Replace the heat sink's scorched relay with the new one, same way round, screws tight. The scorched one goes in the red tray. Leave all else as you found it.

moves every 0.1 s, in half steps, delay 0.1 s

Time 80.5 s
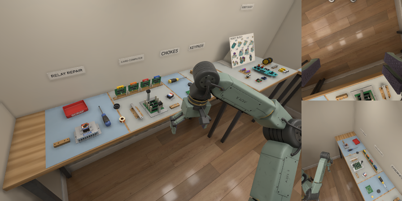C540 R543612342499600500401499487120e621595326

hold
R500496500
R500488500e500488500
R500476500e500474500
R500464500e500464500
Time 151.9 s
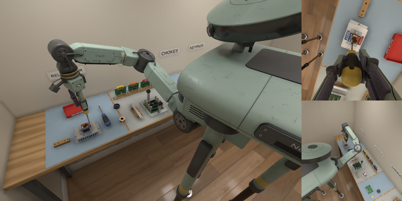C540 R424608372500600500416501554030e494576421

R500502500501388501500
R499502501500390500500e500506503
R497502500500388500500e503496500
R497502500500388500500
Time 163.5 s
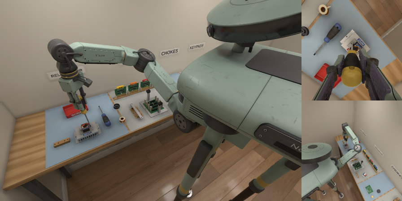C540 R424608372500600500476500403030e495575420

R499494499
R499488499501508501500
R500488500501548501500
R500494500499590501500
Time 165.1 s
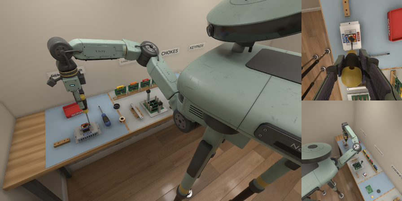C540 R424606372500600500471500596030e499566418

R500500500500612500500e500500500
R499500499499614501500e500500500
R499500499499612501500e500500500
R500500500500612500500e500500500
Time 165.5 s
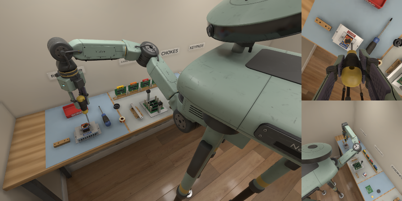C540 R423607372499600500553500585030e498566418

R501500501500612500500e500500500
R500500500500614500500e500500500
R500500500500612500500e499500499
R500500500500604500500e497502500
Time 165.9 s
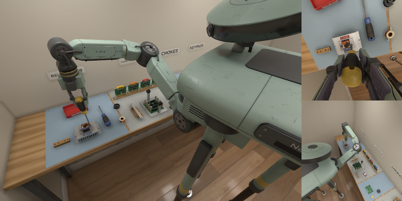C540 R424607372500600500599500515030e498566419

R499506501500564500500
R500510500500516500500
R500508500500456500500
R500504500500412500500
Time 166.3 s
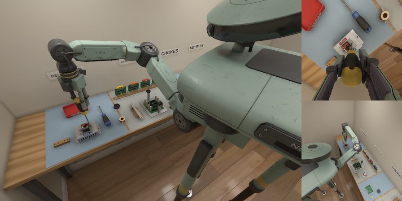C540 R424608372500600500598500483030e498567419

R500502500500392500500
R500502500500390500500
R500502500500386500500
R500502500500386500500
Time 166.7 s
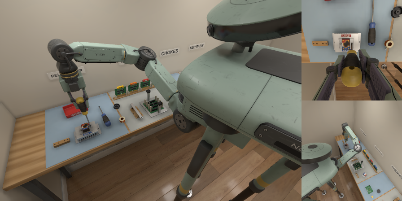C540 R424608372500600500581500558030e496572420

R500502500500388500500e496512501
R500502500500390500500e503498500
R500502500501390501500
R500502500501388501500e504496501
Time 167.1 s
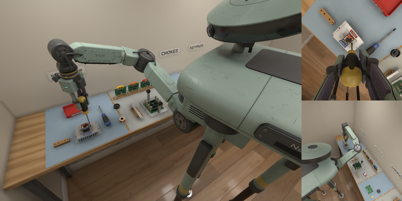C540 R424608372500600500510500600030e494575420

R499502501500388500500
R499502501500390500500e501498501
R499502501500390500500e504496501
R500502500501390501500e503502503
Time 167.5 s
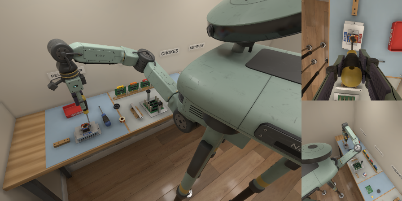C540 R424608372500600500432500573030e494575420

R500502500501390501500e504496501
R499502501500390500500
R499502501500388500500e501500501
R497502500500388500500e503498500
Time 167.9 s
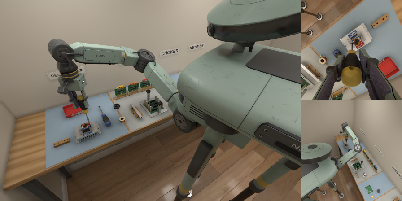C540 R424608372500600500400500498030e494576421

R497502500500388500500
R499502501500390500500e500500500
R500502500500390500500
R500502500499388501500e507492501
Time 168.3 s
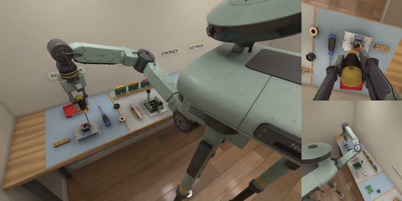C540 R424608372500600500435500424030e494576420

R499502499500390500500
R499502499500396500500e496510501
R499502499500436500500
hold
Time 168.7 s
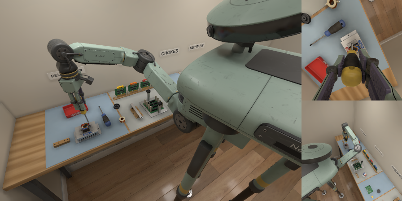C540 R424608372500600500507500400030e494576420

hold
hold
R500496500
R500488500
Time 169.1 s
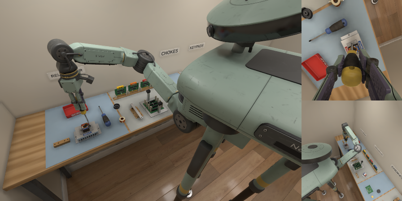C540 R424608372500600500511500401030e494577420

R500472503500508500500
R499460507500520500500
R497464514501544499500
R496478521503568497500
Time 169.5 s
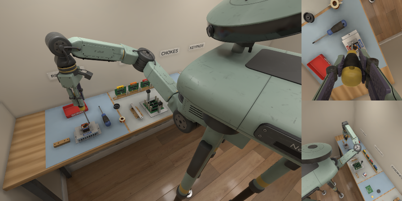C540 R423602373500600500499500400030e494574419

R495490528506584497500
R495498531506590497500
R493500533507594499500
R493500530507594499500
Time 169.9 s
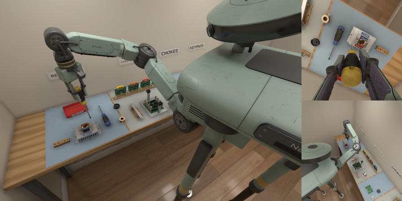C540 R422600380504600502439504421030e496568417

R493500530508594500500
R495500531510594498500
R495500531511596500500
R495500531513594501500e506474486
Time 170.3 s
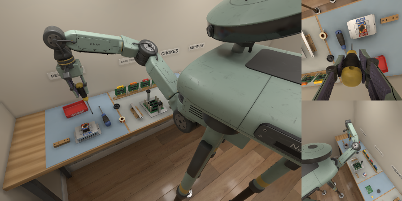C540 R421600387508600505402509482030e497563415

R495500531513594501500e498488490
R493498530513592501500e493502496
R492502531514592503500e493498493
R493506530514588503500
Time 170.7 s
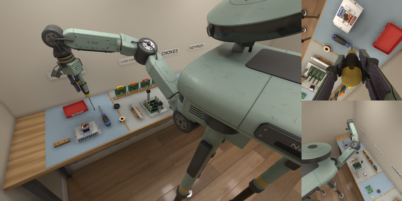C540 R419600393512599507414507551030e496561413

R496522524513572504500
R497540517509548503500
R499560510506528500500
R499568501
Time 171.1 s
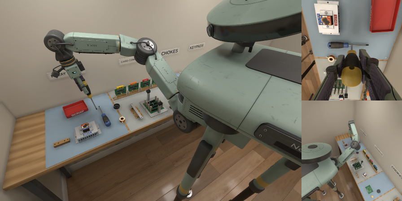C540 R418607398514599509448500585030e496561413

R496562496
R487544493499500501500
R469534481499500504500
R452530472497500506500
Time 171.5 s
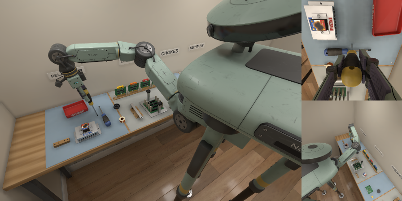C540 R416619397514599509450500586031e495566415

R439540465496498507500
R437552464494498509500
R443564469494500509500
R447566471493500510500
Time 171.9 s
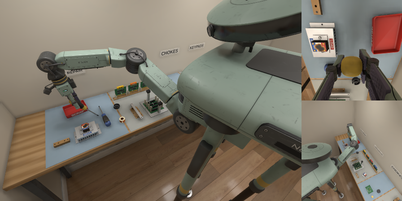C540 R403626389511599507449499586031e485571409

R452566472493500510500
R457570475496500510500
R466572481496500510500
R474568486493500510500
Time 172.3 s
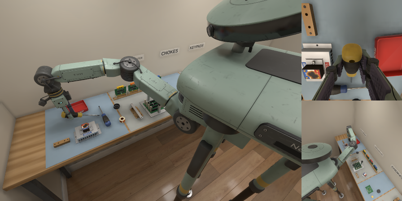C540 R394641384506600504449499586031e478580406

R482558490493500510500
R489544494
R494528497496500507500
R497520497496498507521
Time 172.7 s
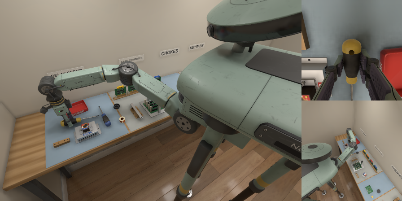C540 R391652382502600502450500586031e476586406

hold
R499504501
hold
hold
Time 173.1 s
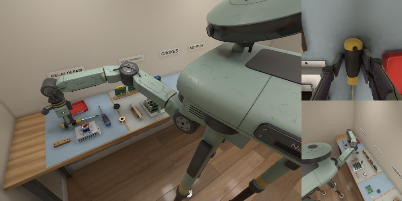C540 R390654382500600500449500586045e477588408

hold
hold
hold
R500482500
R501462499
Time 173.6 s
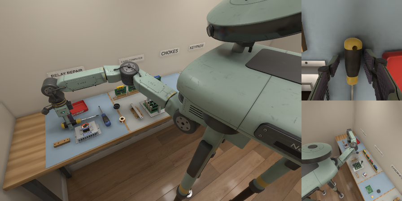C540 R390654382499600500449500586052e477588408

R508434497500504500500
R520424494501510499460
R548438488500520500500
R578464478500532500500
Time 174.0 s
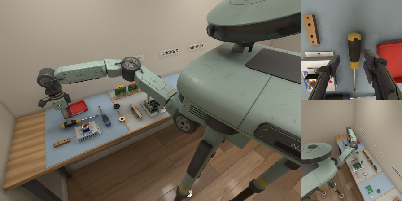C540 R394639381499600500454499589050e479581408

R603486475499542499500e564480555
R610498471499546499500e563510562
R603506472499544499500e559508552
R587510476499538499500e547506538
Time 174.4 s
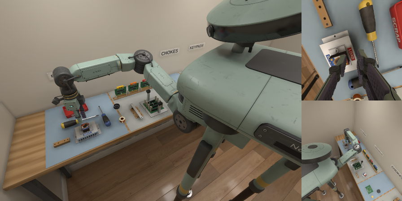C540 R416636375499600500484499599018e493576419

R558514484500524497500e527518527
R530514493500512497500e509526517
R511510497499506499500
R501504499499502499500
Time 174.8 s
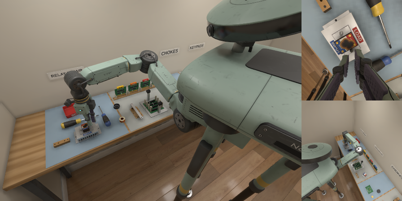C540 R426639372499600500499500600012e499579426

hold
R500500500
R500502500
R500506500
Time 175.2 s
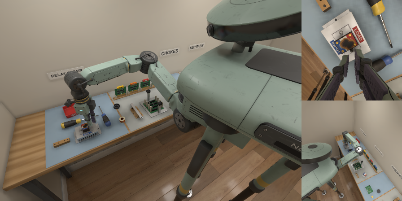C540 R426639372500600500500500600012e499580426

R500514500
R500522500
R499528499
R497524500
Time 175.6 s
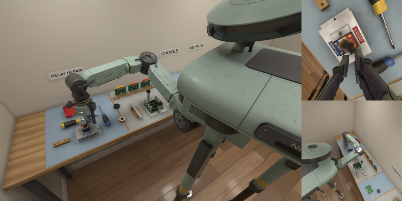C540 R426642372500600500500500600012e499581426

R497516500
R497506500
hold
hold
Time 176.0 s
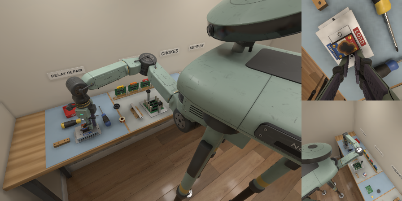C540 R426645372500600500500500600012e498583426

R500500500500500500496
hold
hold
hold
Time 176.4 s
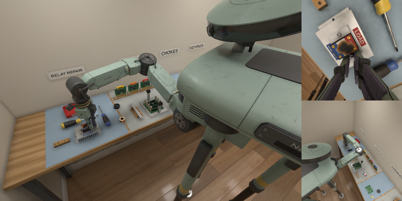C540 R426645372500600500500500600008e498583426

hold
hold
hold
R500496500
R500486500
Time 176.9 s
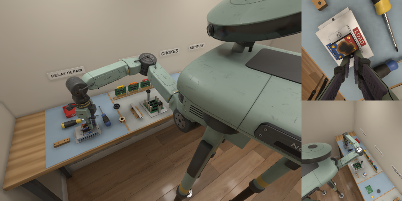C540 R426645372500600500500500600008e498583426

R500476500
R500462500
R497454497
R486462492
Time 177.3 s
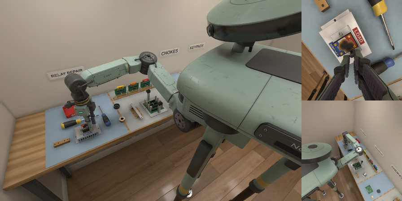C540 R426640372500600500500500600008e499580426

R472476483
R449490467
R426496453
R413500446
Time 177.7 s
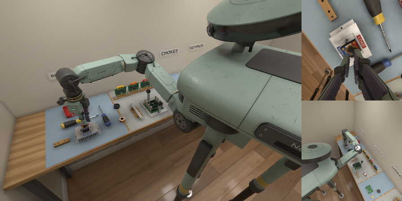C540 R419634368500600500500500600008e493578421

R413502446
R426502453
R443506464
R467518482
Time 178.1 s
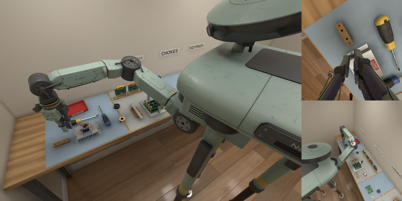C540 R401634357501600500500500600008e477580405

R487532493
R496546499
R499552499
R500542500
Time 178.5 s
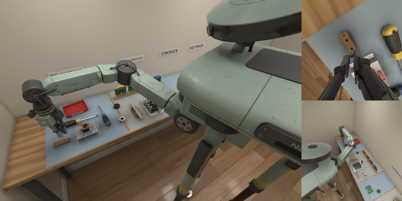C540 R397641354500600500500500600008e473583402

R500526500
hold
hold
R500500500
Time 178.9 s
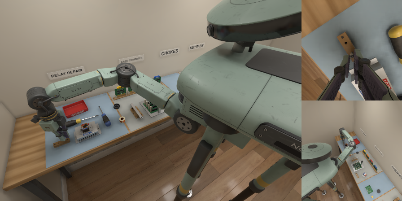C540 R397647354500600500500500600008e473587403

hold
hold
R501500501
hold
R503500500
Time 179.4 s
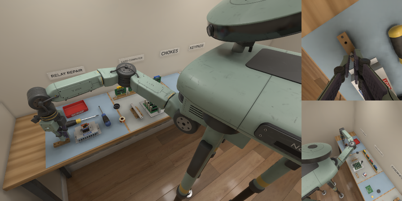C540 R397647354500600500500500600008e473586403

hold
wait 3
R499502501
R499506501501500501500
R500510500
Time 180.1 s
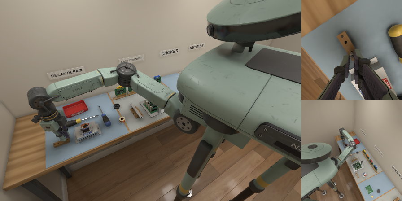C540 R397647354500600500500500600008e473587403

R500510500
R500508500
hold
hold
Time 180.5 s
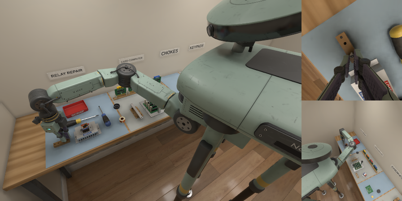C540 R397649354499600501500499600008e473587403

hold
R500502500
R500506500
R500508500
R501508499
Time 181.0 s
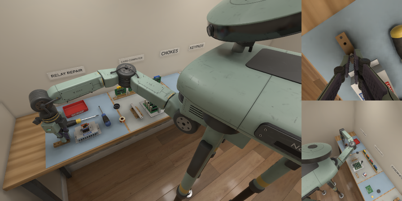C540 R397650354499600501500499600008e473588403

hold
R500502500501500499504
hold
R500500500500500500500
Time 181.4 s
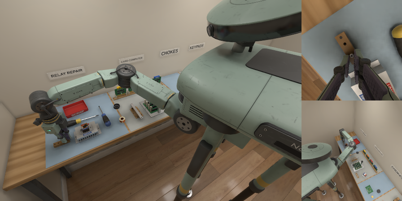C540 R397651354500600501500499600011e473588403

hold
hold
hold
R500494500
R500484500
